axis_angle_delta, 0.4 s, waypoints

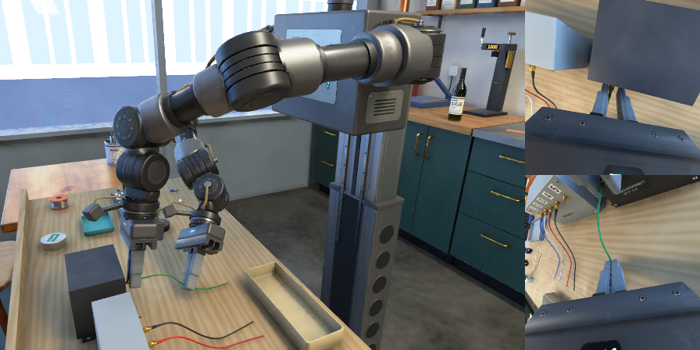R 530 152 26, 51 55 -66, 31 -83 -46, 1. L 636 147 72, 20 16 -97, -4 -98 -17, 16. Base. Camera 759 802 512, -49 -80 -34, -86 52 2

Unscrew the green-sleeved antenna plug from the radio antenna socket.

right position: 0.0 0.1 0.0; rotation: 0.05 -0.99 0.09 0.7; gripper: 0.0
left position: 0.0 0.2 0.1; rotation: -1.00 -0.05 0.02 5.9; gripper: 0.0
base: 0.0 0.0 0.0
